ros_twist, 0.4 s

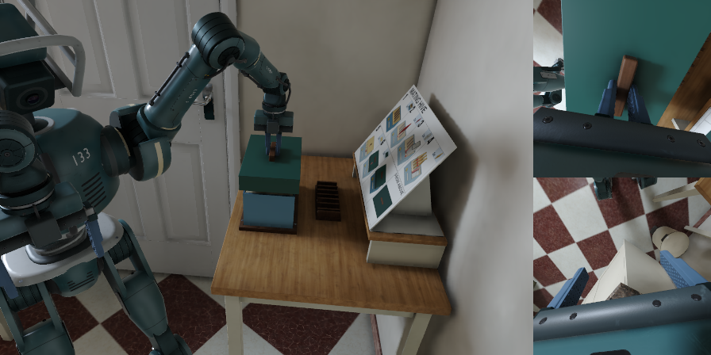R 347 -63 344, 0 0 -100, 0 100 0, 110. L 118 584 213, 0 0 -100, 73 68 0, 18. Base. Camera 844 -97 762, -62 56 -54, 66 75 1

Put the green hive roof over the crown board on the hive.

right_twist: {linear: {x: 0.000, y: 0.000, z: 0.000}, angular: {x: 0.00, y: 0.00, z: 0.00}}
right_gripper: {position: 0.110}
left_twist: {linear: {x: 0.000, y: 0.000, z: -0.036}, angular: {x: 0.00, y: 0.00, z: 0.00}}
left_gripper: {position: 0.000}
cmd_vel: {linear: {x: 0.000, y: 0.000}, angular: {z: 0.000}}
